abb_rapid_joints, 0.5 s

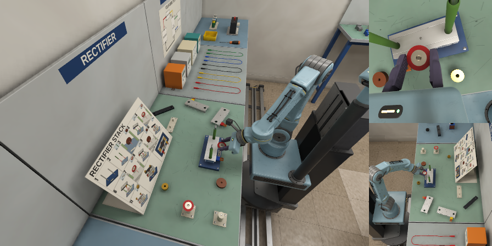R joints 16 -2 69 132 -81 50 -84, 380 232 967, 75 -8 -66, -11 -99 0, 41. Torso joints 359. Base. Camera 418 807 1684, 18 -66 -73, -97 -24 -3
MoveAbsJ [15.6,-1.8,69.0,131.6,-80.9,50.2,-83.5], vmax, fine, tool0;
g_MoveTo 40.7;
Set_torso [358.9];
Set_base [0.0,0.0,0.0];

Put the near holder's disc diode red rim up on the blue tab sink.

MoveAbsJ [14.0,7.5,67.6,129.8,-92.3,56.2,-80.5], vmax, fine, tool0;
g_MoveTo 31.2;
Set_base [0.1,0.0,0.0];
